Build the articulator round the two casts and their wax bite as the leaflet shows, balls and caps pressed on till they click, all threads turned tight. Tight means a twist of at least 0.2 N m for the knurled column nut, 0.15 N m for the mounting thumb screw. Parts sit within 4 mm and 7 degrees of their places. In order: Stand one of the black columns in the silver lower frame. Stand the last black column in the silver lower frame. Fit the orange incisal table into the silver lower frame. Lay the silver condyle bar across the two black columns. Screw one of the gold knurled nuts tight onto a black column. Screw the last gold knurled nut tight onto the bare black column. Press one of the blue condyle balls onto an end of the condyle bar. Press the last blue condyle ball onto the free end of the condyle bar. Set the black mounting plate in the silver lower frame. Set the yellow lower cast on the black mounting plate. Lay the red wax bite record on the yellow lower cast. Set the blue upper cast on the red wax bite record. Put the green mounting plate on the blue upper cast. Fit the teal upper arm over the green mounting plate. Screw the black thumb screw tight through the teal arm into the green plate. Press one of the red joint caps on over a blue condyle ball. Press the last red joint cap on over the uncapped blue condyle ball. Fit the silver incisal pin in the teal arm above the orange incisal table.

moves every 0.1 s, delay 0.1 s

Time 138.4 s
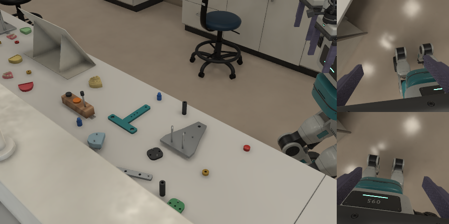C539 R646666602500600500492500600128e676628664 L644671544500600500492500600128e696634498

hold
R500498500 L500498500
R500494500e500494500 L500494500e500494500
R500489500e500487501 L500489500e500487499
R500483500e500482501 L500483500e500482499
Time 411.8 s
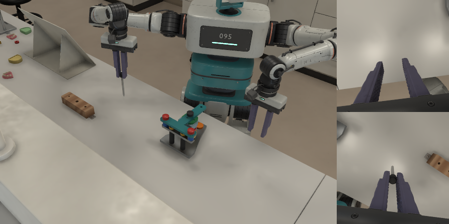C539 R451684536499600500403499525015e420646597 L577702473499600499424500565040e645627504

R551492489500482498500 L505501499
R551493489500482498500
R552494490500482499500e513473461
R552495489500482499500e518472460
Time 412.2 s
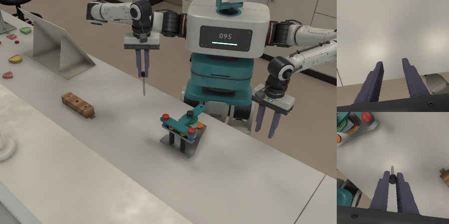C539 R473680531499600500400499497015e422636581 L581702473500600500424500565040e649627506

R552496489500482499500e521475460
R552496489500482499500e525477459
R552496489500482499500
R552497489500482498500
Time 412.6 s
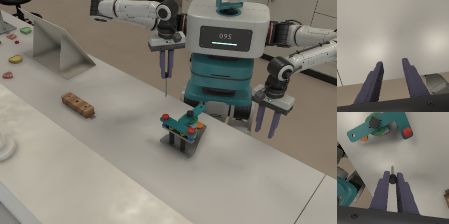C539 R493678527499600500404499473015e432624562 L581703473500600500424500565040e649627506

R551497489500482498500e534486463
R551497489500482499500e538486466
R549499489500483499500e539489469
R535508492499488499500e527499477
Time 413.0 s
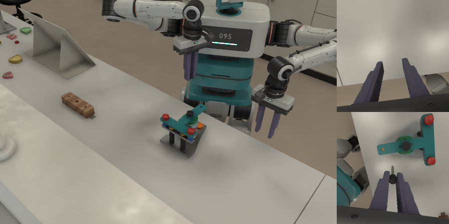C539 R518677522499600501417500444015e448617545 L581703473500600500424500565040e649627506

R519516495499494499500e513505486
R507515498
R501509500500499500500
hold
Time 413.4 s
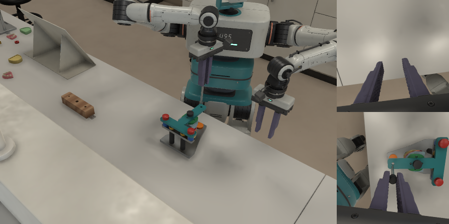C539 R529682520500600500424500435015e456617538 L581702473500600500424500565040e649627506

hold
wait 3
R500500499
hold
hold
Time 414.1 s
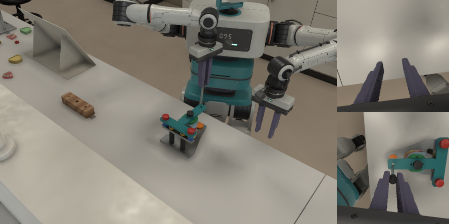C539 R529682520500600500424500434015e456618537 L581702473500600500424500565040e649627506

hold
R500500500499500499500
R500502500497500498500
R500503500
R500504500499500499500
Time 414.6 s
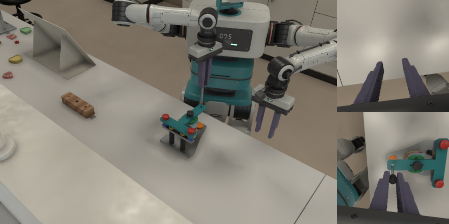C539 R529683519501600498424499435015e455618538 L581702473500600500424500565040e649627506

R500505499
R500506500
R500505500
R500505500
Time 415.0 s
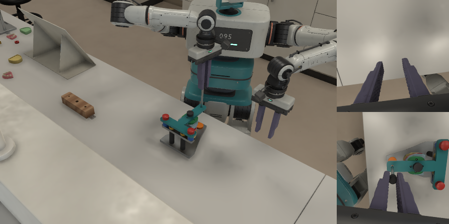C539 R529685519502600497424500435015e454619538 L581702473500600500424500565040e649627506

R500505500
R500505500
R500504500
hold
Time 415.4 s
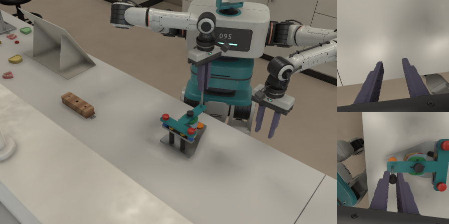C539 R529687519502600497424500435015e454620537 L581702473500600500424500565040e649627506

hold
hold
R500511500
R500523500
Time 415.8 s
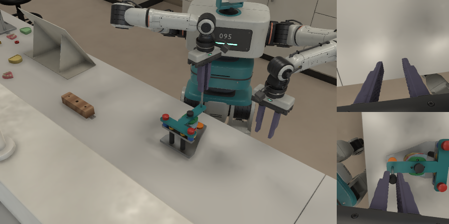C539 R529688519502600497424499435015e454621537 L581702473500600500424500565040e649627506

R500528500e499510495
R500528500e501509495
R500527501
R500525501
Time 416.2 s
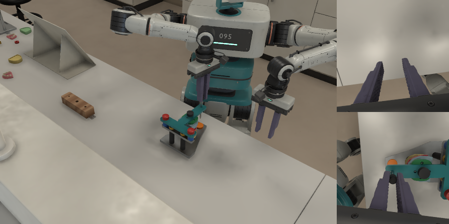C539 R529701519502600497424500435015e454625535 L581702473500600500424500565040e649627506

R500519500
R500512500
R500506500
hold
